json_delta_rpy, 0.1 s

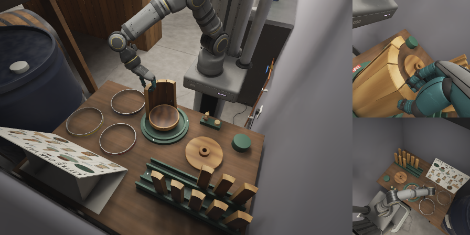R 389 -174 1002, 0 -6 -100, 1 100 -6, 13, tips 13 26 104, 21 51 105, 7 51 105. Base. Camera 892 181 1557, -57 -25 -78, -42 91 2

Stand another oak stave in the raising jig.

{"arm": {"grip": 0.00, "thumb": {"thumb_x": -0.6, "thumb_y": -5.5, "thumb_z": 2.5}, "index": {"index_x": 0.6, "index_y": 3.1, "index_z": 1.0}, "middle": {"middle_x": 0.7, "middle_y": 2.7, "middle_z": 1.0}}}
